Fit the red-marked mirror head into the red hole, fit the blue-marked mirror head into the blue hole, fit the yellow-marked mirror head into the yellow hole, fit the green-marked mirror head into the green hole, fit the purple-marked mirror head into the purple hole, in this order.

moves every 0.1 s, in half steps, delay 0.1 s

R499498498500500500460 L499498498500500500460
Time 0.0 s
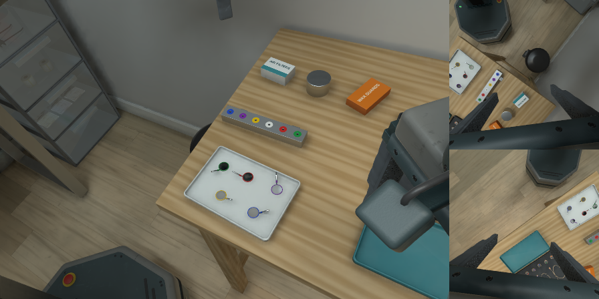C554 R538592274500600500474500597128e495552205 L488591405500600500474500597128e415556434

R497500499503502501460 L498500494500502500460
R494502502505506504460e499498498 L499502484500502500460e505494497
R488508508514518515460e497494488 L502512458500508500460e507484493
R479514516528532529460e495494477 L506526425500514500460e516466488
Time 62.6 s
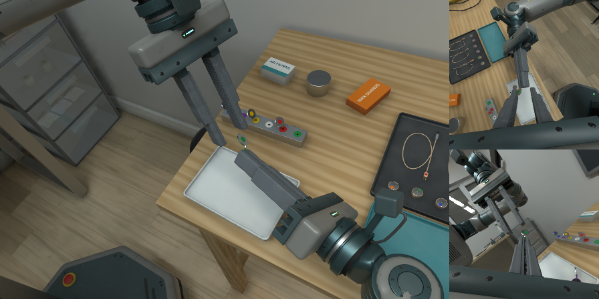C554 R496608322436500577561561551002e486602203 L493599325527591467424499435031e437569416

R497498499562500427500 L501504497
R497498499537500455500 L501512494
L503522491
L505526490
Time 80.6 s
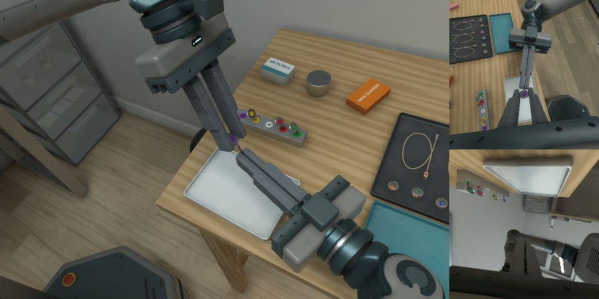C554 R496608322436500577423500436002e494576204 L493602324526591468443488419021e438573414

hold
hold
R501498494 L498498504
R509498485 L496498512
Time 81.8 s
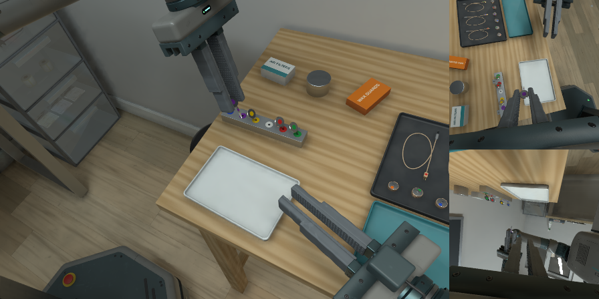C554 R513608301436505577423500436014e494572200 L493606349520595476445490417021e427572425

R536498453483500485500 L494588613533494529500
R517498475485498488500 L495590581531494525500
R505498490490500492500 L495586548525496520500e521498484
L497576521518498512500e517498486
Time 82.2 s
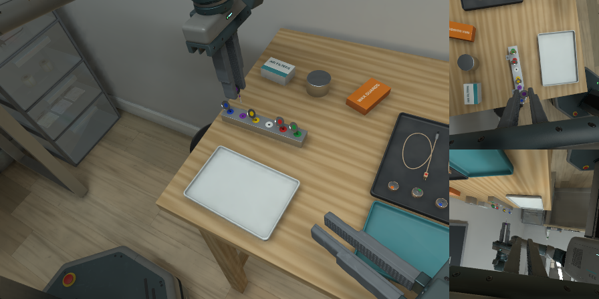C554 R521608292437518576423500436014e494568199 L493619368505600492448496414021e426573425

R499498498498500497500 L498558508e512500490
L498536501e506508494
L498520501
L498508501
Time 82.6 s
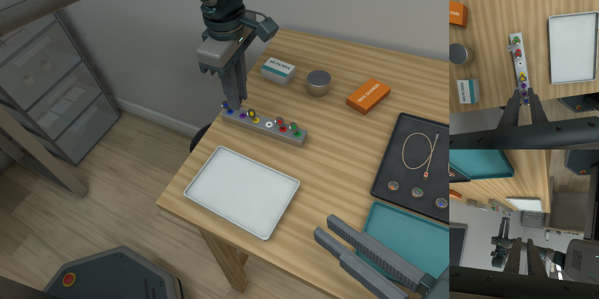C554 R522608291437521575423500436014e494566199 L493630371499600500449500414021e428573424

hold
hold
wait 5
L497502499
L497506499
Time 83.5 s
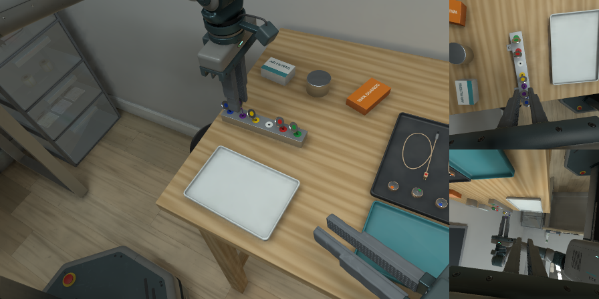C554 R521608291437521575423500436014e494566199 L493631371499600500449500414021e428574424

L497512499
L497514499
hold
L497508499
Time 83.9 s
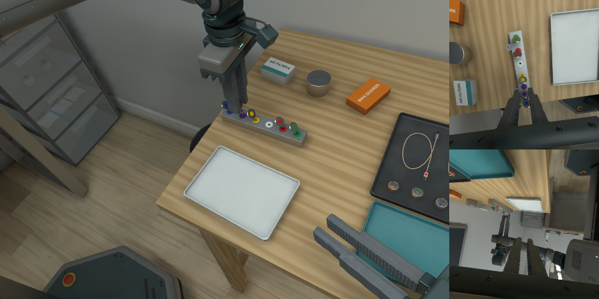C554 R521608291437521575423500436014e494566199 L493633371499600500449500414021e428574424

hold
hold
hold
hold
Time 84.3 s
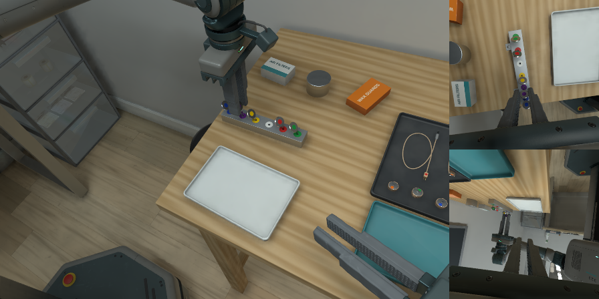C554 R521608291437521575423500436014e494566199 L493634371499600500449500414021e427575424

L499502498
L499508498
L499514498
L498514501
L498510501
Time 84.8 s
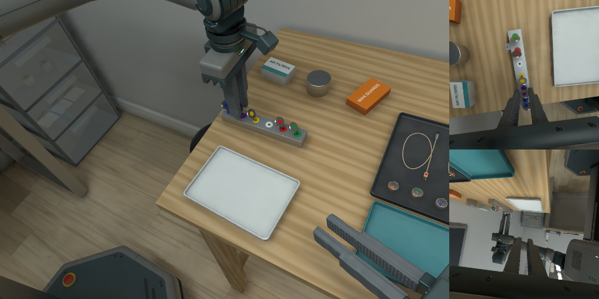C554 R521608291437521575423500436014e494566199 L493636371499600500449500414021e427576424

L498504501500500500515
L497500499500500500507
hold
hold
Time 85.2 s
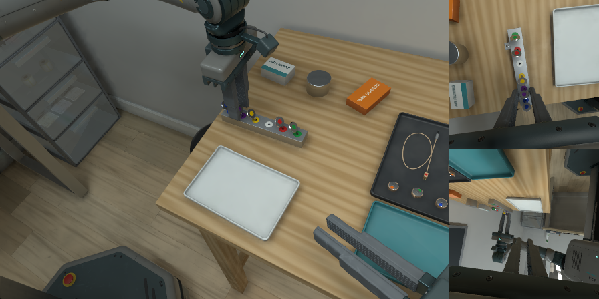C554 R521608291437521575423500436014e494566199 L493637371499600500449500414028e427576424

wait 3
L500486500
L500470500
L500434500
L499402498
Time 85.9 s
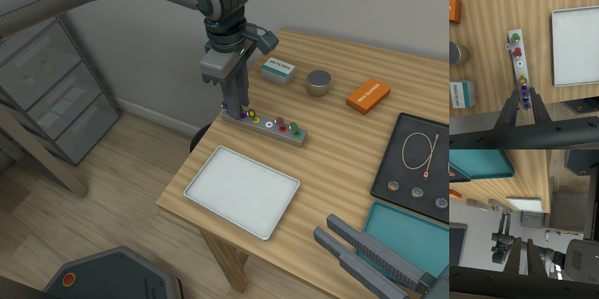C554 R521608291437521575423500436014e494566199 L493635371499600500449500414028e427576424

L499378498e512420500
L499370498e514408496
Re501504509 L497392499e509418496
L497422499
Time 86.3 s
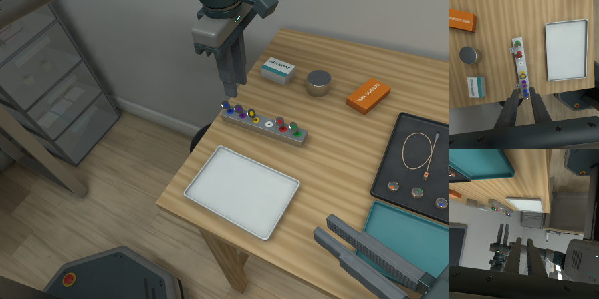C554 R521608291437521575423500436014e494566199 L493617371499600500449500414028e429566424

L497458499
hold
hold
L497496499
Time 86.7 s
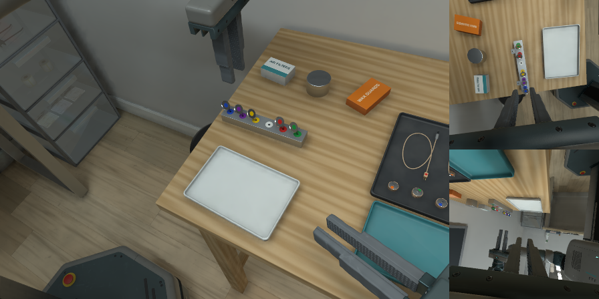C554 R521608291437521575423500436014e494566199 L493610371499600500449500414028e429558424

hold
hold
hold
hold
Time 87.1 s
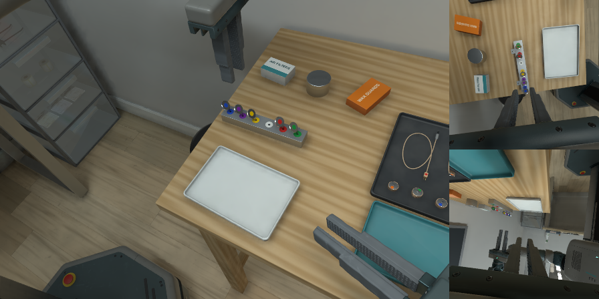C554 R521608291437521575423500436014e494566199 L493609371499600500449500414028e429558424

hold
hold
hold
hold
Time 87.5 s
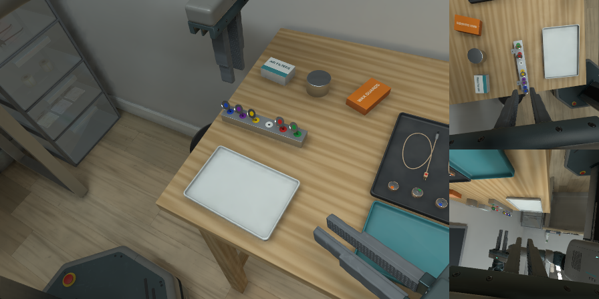C554 R521608291437521575423500436014e494566199 L493610371499600500449500414028e429558424

done
